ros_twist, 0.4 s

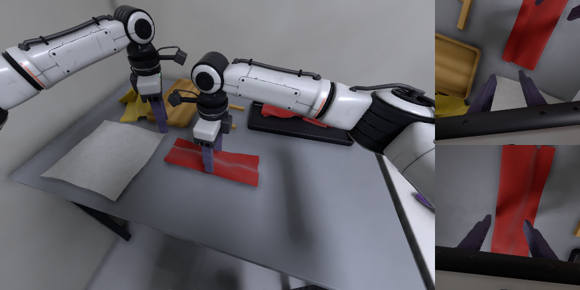R 474 11 50, 0 0 -100, 95 -30 0, 72. L 571 167 103, 0 0 -100, -98 -22 0, 50. Base. Head 0 48. Camera 149 0 468, 67 0 -74, 0 -100 0

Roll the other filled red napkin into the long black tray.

right_twist: {linear: {x: -0.007, y: 0.013, z: -0.002}, angular: {x: 0.00, y: 0.00, z: 0.00}}
right_gripper: {position: 0.072}
left_twist: {linear: {x: 0.000, y: 0.000, z: 0.000}, angular: {x: 0.00, y: 0.00, z: 0.00}}
left_gripper: {position: 0.050}
cmd_vel: {linear: {x: 0.000, y: 0.000}, angular: {z: 0.000}}
head: {pan: 0.00, tilt: 0.00}
